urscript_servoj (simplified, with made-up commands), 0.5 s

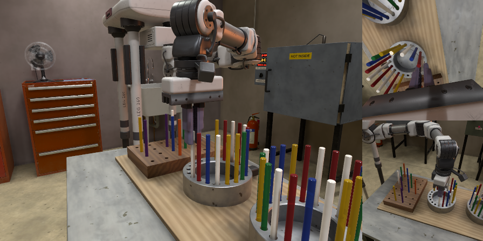R joints -15 100 86 77 81 96 -61, 785 -245 141, 0 0 -100, -4 -100 0, 7. Torso joints 626. Base. Camera 1190 -480 289, -86 45 -23, 46 89 -2
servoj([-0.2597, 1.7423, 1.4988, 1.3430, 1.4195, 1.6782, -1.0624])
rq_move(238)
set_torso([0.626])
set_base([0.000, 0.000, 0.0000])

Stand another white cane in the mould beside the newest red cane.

servoj([-0.2607, 1.7418, 1.4992, 1.3454, 1.4200, 1.6770, -1.0635])
rq_move(197)
